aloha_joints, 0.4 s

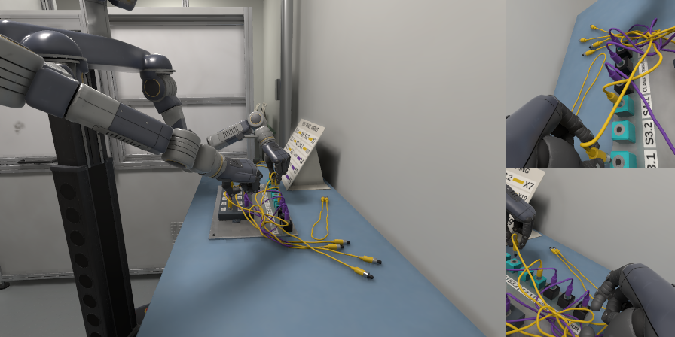R joints 52 91 -120 96 -20 8 129, 510 -95 150, 1 47 -88, 81 52 28, 9, tips 18 30 107, 18 64 107, 7 43 74, -10 40 66, -21 39 59. L joints 3 26 11 90 24 -88 -52, 541 201 93, 7 3 -100, -75 66 -3, 1, tips 14 -35 124, 16 -58 126, 7 -45 62, -11 -42 56, -22 -41 51. Torso joints 669. Base. Camera 716 -768 405, -25 93 -26, 97 26 -1
[0.052, 0.455, 0.186, 1.567, 0.424, -1.543, -0.899, 0.01, 0.014, -0.035, 0.124, 0.016, -0.058, 0.126, 0.007, -0.045, 0.062, -0.011, -0.042, 0.056, -0.022, -0.041, 0.051, 0.909, 1.594, -2.097, 1.683, -0.355, 0.146, 2.255, 0.10, 0.018, 0.030, 0.107, 0.018, 0.064, 0.107, 0.007, 0.043, 0.074, -0.010, 0.040, 0.066, -0.021, 0.039, 0.059, 0.669, 0.000, 0.000, 0.000]

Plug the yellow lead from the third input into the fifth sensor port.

[0.054, 0.436, 0.187, 1.553, 0.427, -1.510, -0.920, 0.00, 0.018, -0.062, 0.113, 0.021, -0.032, 0.114, 0.007, -0.045, 0.062, -0.011, -0.042, 0.056, -0.021, -0.041, 0.051, 0.908, 1.593, -2.097, 1.682, -0.355, 0.147, 2.255, 0.10, 0.018, 0.029, 0.106, 0.018, 0.064, 0.108, 0.007, 0.043, 0.074, -0.010, 0.040, 0.066, -0.021, 0.039, 0.060, 0.669, 0.000, 0.000, 0.000]
